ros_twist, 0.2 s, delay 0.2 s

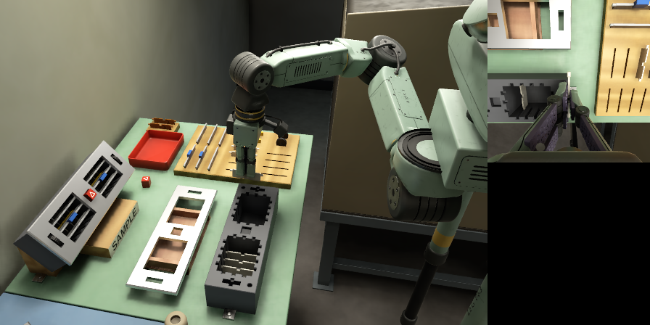R 594 -95 96, 6 -1 -100, 0 -100 1, 2. Base. Camera 428 666 706, 18 -78 -61, -98 -21 -2

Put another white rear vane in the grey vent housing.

twist: {linear: {x: -0.051, y: 0.150, z: -0.017}, angular: {x: -0.02, y: -0.05, z: 0.00}}
gripper: {position: 0.000}
cmd_vel: {linear: {x: 0.000, y: 0.000}, angular: {z: 0.00}}
